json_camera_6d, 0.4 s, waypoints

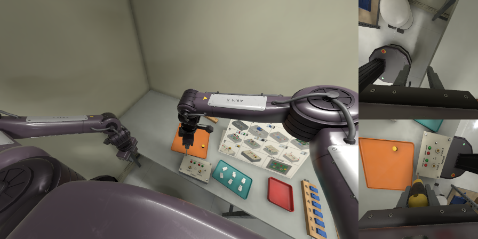R 43 121 615, 1 65 76, -10 76 -64, 33. L -260 206 675, 0 64 77, 23 -75 62, 42. Base. Head 20 50. Camera 754, 0 -64 -77
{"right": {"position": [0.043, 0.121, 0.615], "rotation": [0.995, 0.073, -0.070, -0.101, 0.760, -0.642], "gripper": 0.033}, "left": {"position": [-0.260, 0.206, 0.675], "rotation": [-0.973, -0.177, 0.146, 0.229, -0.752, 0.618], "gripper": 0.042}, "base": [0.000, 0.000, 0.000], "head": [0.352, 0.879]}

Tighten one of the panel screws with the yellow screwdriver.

{"right": {"position": [0.042, 0.121, 0.615], "rotation": [0.626, 0.599, -0.499, -0.779, 0.477, -0.406], "gripper": 0.000}, "left": {"position": [-0.260, 0.204, 0.674], "rotation": [-0.974, -0.171, 0.151, 0.228, -0.752, 0.619], "gripper": 0.042}, "base": [0.000, 0.000, 0.000], "head": [0.351, 0.879]}
